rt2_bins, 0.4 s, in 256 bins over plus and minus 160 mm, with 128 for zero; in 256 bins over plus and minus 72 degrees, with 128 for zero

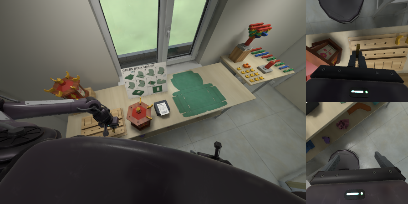R 230 -259 189, 34 0 -94, 0 -100 0, 110. L 278 333 166, 0 0 -100, -34 94 0, 7. Base. Camera 118 17 873, 51 11 -85, 22 -98 0

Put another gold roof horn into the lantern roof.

0 128 128 128 128 128 128 0 161 54 152 128 128 117 254 128 128 128
